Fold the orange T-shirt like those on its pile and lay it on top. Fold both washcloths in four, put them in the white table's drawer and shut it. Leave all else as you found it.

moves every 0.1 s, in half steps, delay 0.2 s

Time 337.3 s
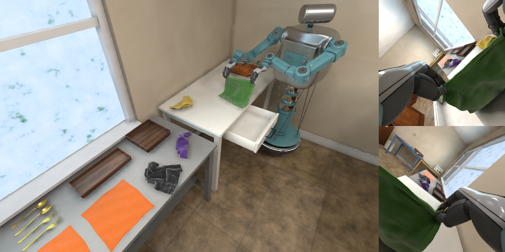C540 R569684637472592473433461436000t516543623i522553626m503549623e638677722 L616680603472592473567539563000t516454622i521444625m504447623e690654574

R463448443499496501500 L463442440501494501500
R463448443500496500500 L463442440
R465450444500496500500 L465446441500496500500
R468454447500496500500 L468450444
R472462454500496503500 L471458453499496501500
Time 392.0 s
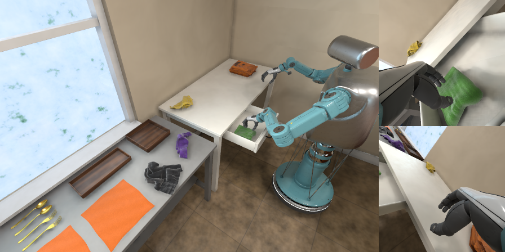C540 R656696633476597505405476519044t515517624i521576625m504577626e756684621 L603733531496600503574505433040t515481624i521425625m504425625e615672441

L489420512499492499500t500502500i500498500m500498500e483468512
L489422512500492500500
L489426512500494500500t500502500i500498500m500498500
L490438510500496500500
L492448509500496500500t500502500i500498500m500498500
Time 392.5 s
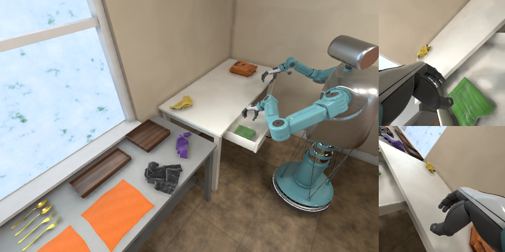C540 R656696633476597505405476519044t515517624i521576625m504577626e756684621 L600712534496600503578505438045t515483624i521423625m504423625e611664444

L494462506500496500500
L496474504
hold
hold
L500500500
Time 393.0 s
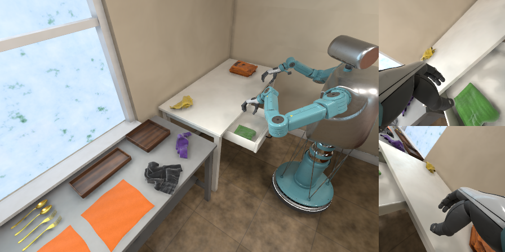C540 R656696633476597505405476519044t515517624i521576625m504577626e756684621 L599701536496600503580505440049t515485624i521421625m504421625e609660447

hold
L500502500t501499500
L499510501i500501500m500501500
L500520503t500498500i500503500m500503500
L500536506t500496500m500502500
L502552510t501487498i500507499m500504499
L500566511499500499500t500498500i500501500m500501500e505524513
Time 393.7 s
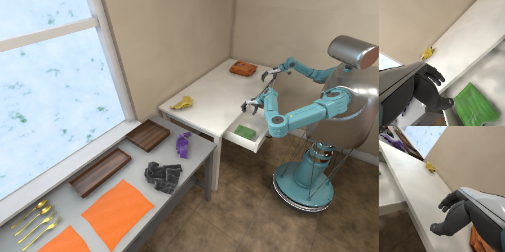C540 R656696633476597505405476519044t515517624i521576625m504577626e756684621 L598704537496600503580505440046t515484624i521423625m504423625e609660447

L500576511t501490498i500507499m500505499e506526514
L499580513t499503501i500501501m500501501
L502582513500500500500t500497500i500503500m500501500
L502580513t500488498i499508499m500504499
L502576510t500500501i500502500m500505500
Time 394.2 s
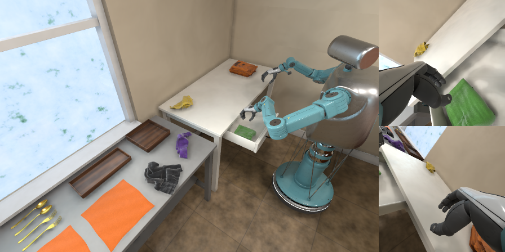C540 R656696633476597505405476519044t515517624i521576625m504577626e756684621 L598723540497600502580504440033t516476624i521429625m504426625e611668451

L502566507500500500500t500497500i500503500m500503500
L502556504t499507501i500497501m500501501
L502546504e506514511
L500540503
L500536503
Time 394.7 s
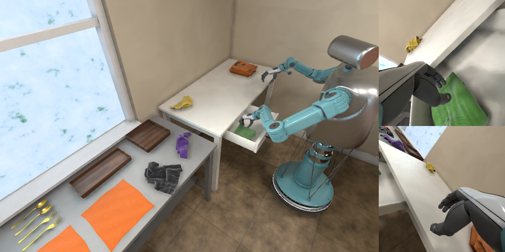C540 R656696633476597505405476519044t515517624i521576625m504577626e756684621 L599741542497600501580503440027t515473624i521432625m504430625e614677454

L501534501
L500530500
L501526501
L501520501
L500512500
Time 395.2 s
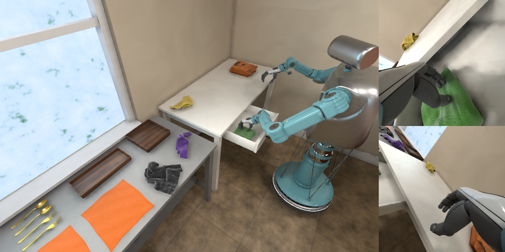C540 R656696633476597505405476519044t515517624i521576625m504577626e756684621 L599750543497600502580503440030t515476624i521431626m504430626e616680456

L500506500t501500500
hold
L501502499
L503502497i501500500
L507504496
L510504493t501500501
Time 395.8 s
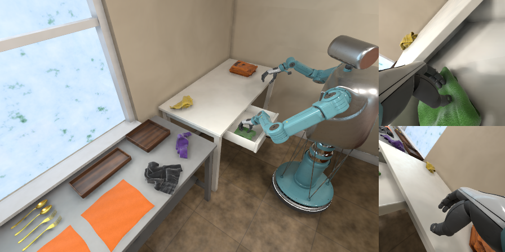C540 R656696633476597505405476519044t515517624i521576625m504577626e756684621 L599752543497600502580503440030t515476624i521431626m504431625e617682457

L511502491
L512502490
L514504488m500501499
L514504488t500502500
L514504488t500503500
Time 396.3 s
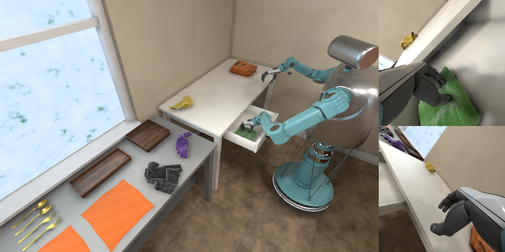C540 R656696633476597505405476519044t515517624i521576625m504577626e756684621 L602752541497600502580504440028t515474625i522431626m504430626e617682455

L514502488i499500499
L512502490t500503500
L511504491t500503500
L507504493
L506502494m500500501
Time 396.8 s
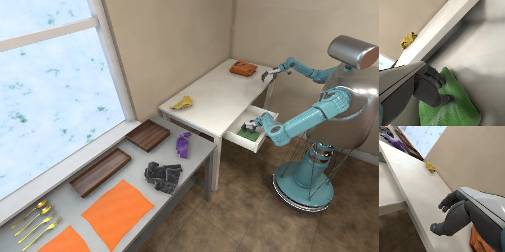C540 R656696633476597505405476519044t515517624i521576625m504577626e756684621 L605752539497600502580504440029t515475624i521431625m504431625e618682453

Lt500497499
Lt501491499i500504500m500502500
Lt501486497i500507499m500504498
hold
Lt500494498m500503499
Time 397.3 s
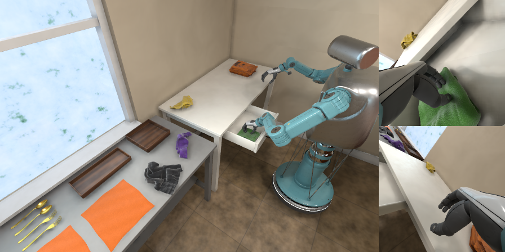C540 R656696633476597505405476519044t515517624i521576625m504577626e756684621 L606752538497600502580503440025t516471623i521432625m504431625e618683452

Lt500500501i500501500m500502500
Lt500503502i500499501m500501501
Li500498501
Li500499501m500501501
Lm500502500
Lt500502500
L501494499t499504501i500498500m500500499
L501484499t499506501m500499500
L500472500t500509501i500494500m500495500e489482497
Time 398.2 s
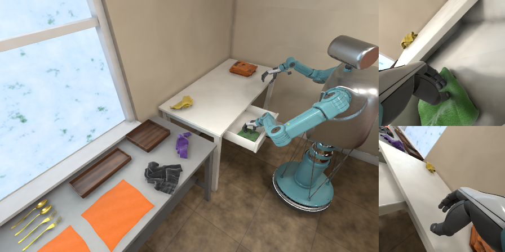C540 R656696633476597505405476519044t515517624i521576625m504577626e756684621 L606752538497600502580503440017t516467623i521435625m504434625e618683452

L499462501t500505500i500497500m500497500
L499456501t500506500i500496500m500495500
L500454500t500503500m500498500
L497448503500498500500t500504500i500497500m500497500
L496446504501498501500i500497500m500498500
